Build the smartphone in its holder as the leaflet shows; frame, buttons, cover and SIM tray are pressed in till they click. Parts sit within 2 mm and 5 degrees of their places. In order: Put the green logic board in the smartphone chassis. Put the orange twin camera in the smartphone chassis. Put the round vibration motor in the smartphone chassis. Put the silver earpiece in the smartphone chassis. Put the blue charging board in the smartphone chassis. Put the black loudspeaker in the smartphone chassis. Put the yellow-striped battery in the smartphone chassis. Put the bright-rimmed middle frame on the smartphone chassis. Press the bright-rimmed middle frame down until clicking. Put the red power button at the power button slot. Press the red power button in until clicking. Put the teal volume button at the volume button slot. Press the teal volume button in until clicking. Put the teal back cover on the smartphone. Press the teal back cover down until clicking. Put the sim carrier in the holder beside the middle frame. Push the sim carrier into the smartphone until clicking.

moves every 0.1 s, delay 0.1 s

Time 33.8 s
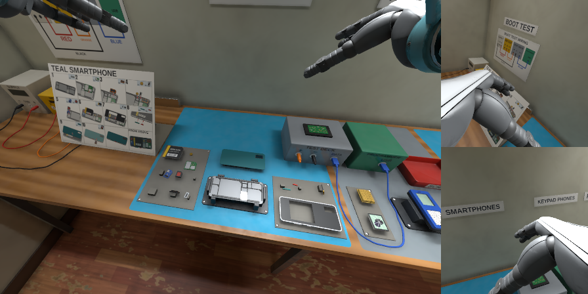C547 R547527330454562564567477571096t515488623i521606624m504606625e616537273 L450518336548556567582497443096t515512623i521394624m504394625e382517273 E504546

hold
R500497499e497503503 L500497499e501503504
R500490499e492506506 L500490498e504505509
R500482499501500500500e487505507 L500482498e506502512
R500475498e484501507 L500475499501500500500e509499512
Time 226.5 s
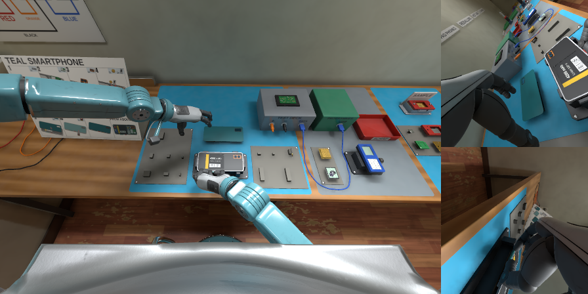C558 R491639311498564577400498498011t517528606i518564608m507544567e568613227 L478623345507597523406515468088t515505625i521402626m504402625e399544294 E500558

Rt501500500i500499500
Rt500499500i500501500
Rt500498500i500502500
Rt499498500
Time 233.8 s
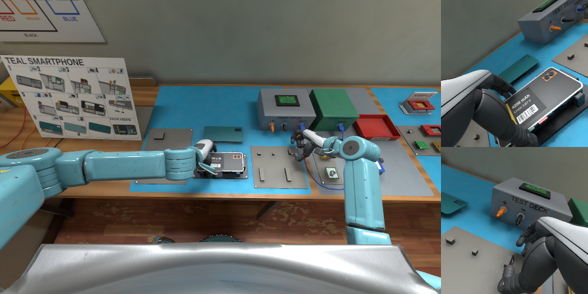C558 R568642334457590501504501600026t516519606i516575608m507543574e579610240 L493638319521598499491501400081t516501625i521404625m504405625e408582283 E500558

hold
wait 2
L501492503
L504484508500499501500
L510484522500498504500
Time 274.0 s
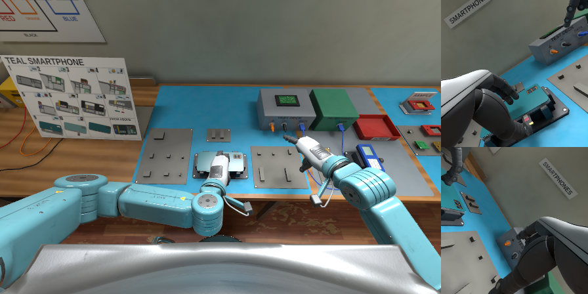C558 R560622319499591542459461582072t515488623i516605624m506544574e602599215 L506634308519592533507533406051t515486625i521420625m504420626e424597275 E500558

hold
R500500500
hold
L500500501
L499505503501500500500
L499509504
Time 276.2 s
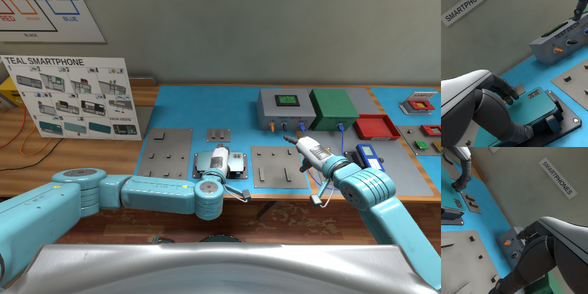C558 R560622319499591542459461582072t515488623i516605624m506544574e601599215 L505636317520592533506533406054t515490624i521420625m504421625e424594278 E500558

L500500507t501487499
Lt502485499
Lt502483499
L499500505t502481499
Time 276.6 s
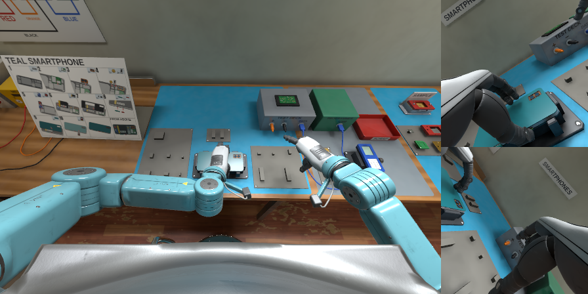C558 R560622319499591542459461582072t515488623i516605624m506544574e601599215 L506636318520592533506532406057t514493624i521420625m504421625e424594279 E500558

Lt502480499
Lt502488500i500492500m500491500
L499500504t502491501i500489500m500489501
L499501503i500491500
L500501501t502491501m500496500
L500501500
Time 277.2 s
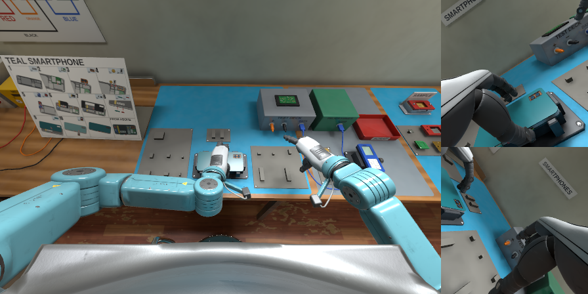C558 R560622319499591542459461582072t515488623i516605624m506544574e601599215 L505636318520592533506533406068t515495625i521412626m504412626e424594278 E500558

L500501499t501492500
L500502498t501493500
L500502496t501495500
L500501494
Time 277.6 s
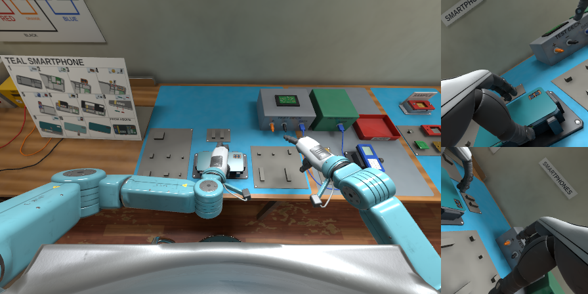C558 R560622319499591542459461582072t515488623i516605624m506544574e601599215 L505636317520592533506533406067t516492625i521410626m504410625e424595278 E500558

L500501493t500499500
L500499493t500503500
L501495493t499507500
L500494495
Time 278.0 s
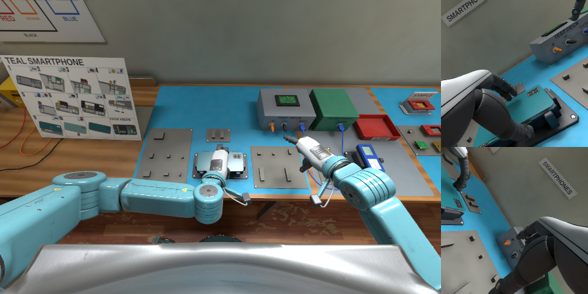C558 R560622319499591542459461582072t515488623i516605624m506544574e601599215 L505636315519592534507533406065t516490625i521410626m504410625e424596276 E500558

L500496498t499505499
hold
hold
hold
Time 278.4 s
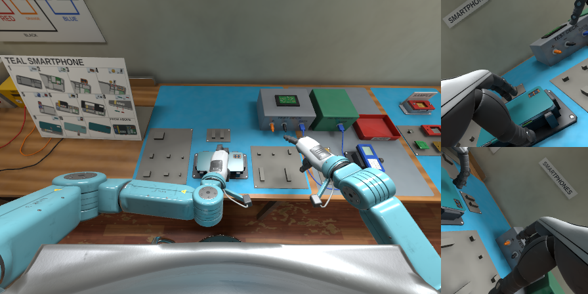C558 R560622319499591542459461582072t515488623i516605624m506544574e601599215 L505634313519592534507533406071t515496624i521410626m504410625e424596276 E500558

L497488500t500505500i500495500m500494500e496494506
L491475501501501501500t500511500i500489500m500489500
L478469504502503503500t500514499i500486499m500485500
L465469506502505505500
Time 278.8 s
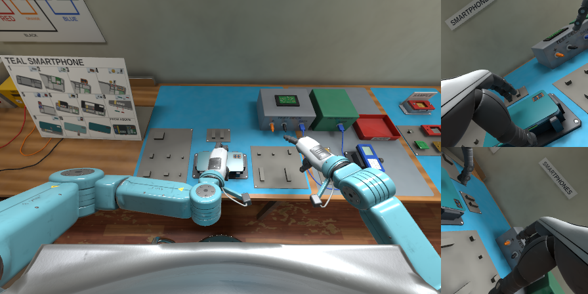C558 R560622319499591542459461582072t515488623i516605624m506544574e601599215 L504629314519592534506534406083t515502624i521404626m504404626e422594278 E500558

L456473508502507507500i500496499e454472504
L452480508503507507500e449468499
L450486508504507507500e447467490
L449491508504508507500e448465482
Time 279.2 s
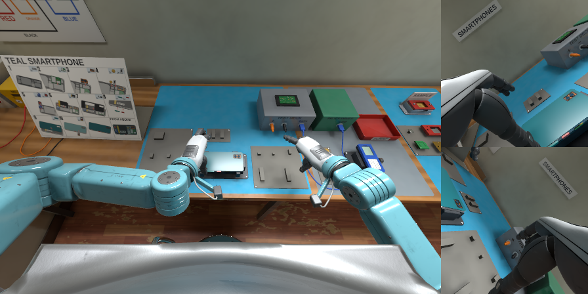C558 R560622319499591542459461582072t515488623i516605624m506544574e601599215 L486618317514592536494537407096t515512623i521395624m504394626e404583279 E500558

L449495509504508507500
L452499508504507507500
L463504506503505505500
L476507504502503503500
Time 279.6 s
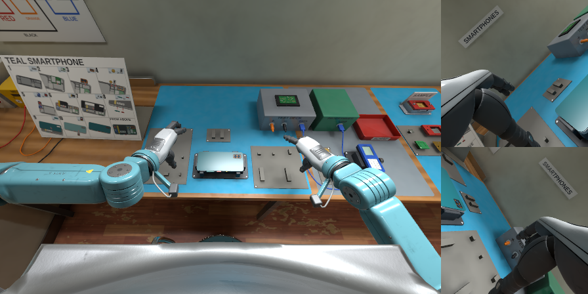C558 R560622319499591542459461582072t515488623i516605624m506544574e602599215 L465615320509591540480542411096t515512623i521394624m504394625e383569269 E500558

L487506502501502502500
L495503501
L498501500
hold
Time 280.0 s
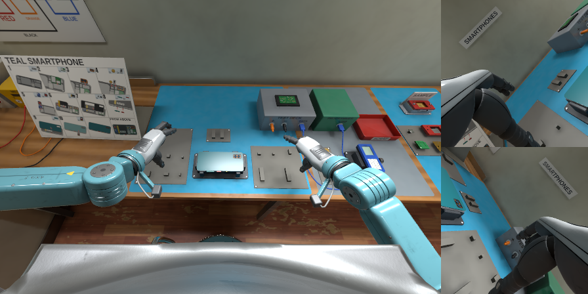C558 R560622319499591542459461582072t515488623i516605624m506544574e601599215 L458617321508590542475543413096t515512623i521394624m504394625e378565264 E500558

L500500500
hold
hold
hold
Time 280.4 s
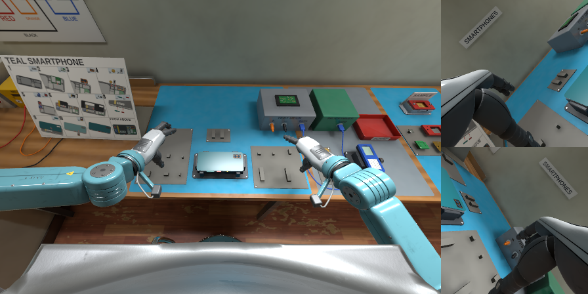C558 R560622319499591542459461582072t515488623i516605624m506544574e601599215 L458617321508590542475543413096t515512623i521394624m504394625e378565263 E500558

hold
hold
hold
hold
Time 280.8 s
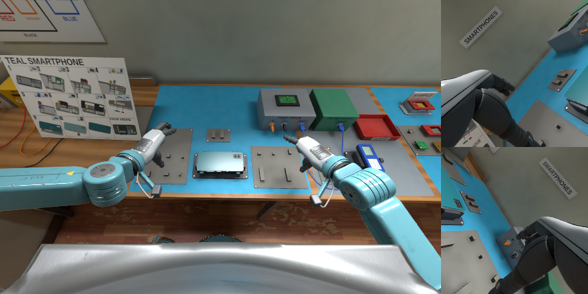C558 R560622319499591542459461582072t515488623i516605624m506544574e601599215 L458617321508590542475542413096t515512623i521394624m504394625e378565263 E500558

done
